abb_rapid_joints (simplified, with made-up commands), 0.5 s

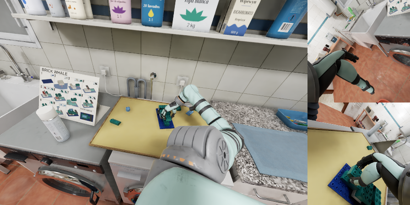R joints -35 44 56 99 128 -107 -31, 159 -588 933, 0 0 -100, 85 52 0, 27, tips 13 19 104, 20 58 105, 6 58 105. L joints 76 54 -53 106 90 -105 96, 540 148 1095, 0 0 -100, -100 0 0, 81, tips 13 10 103, 18 -89 104, 3 -90 105. Torso joints 290. Base. Head -66 36. Camera 68 -81 1432, 28 -74 -61, -91 -41 7
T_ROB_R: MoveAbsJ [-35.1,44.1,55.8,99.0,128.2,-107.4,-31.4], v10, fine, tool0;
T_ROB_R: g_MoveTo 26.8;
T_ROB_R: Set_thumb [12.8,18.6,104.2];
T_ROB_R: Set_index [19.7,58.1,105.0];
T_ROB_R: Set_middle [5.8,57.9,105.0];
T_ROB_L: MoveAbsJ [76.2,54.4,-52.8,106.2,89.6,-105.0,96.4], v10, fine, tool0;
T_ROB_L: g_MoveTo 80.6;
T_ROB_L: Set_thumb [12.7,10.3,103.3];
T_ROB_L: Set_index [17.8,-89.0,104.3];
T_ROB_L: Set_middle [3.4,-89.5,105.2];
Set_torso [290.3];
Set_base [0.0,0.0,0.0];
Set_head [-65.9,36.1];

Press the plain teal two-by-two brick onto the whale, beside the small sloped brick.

T_ROB_R: MoveAbsJ [-33.7,42.1,54.9,98.8,125.3,-107.1,-34.4], v40, fine, tool0;
T_ROB_R: g_MoveTo 12.4;
T_ROB_R: Set_thumb [14.3,31.8,100.6];
T_ROB_R: Set_index [18.9,51.3,103.2];
T_ROB_R: Set_middle [5.5,51.3,103.0];
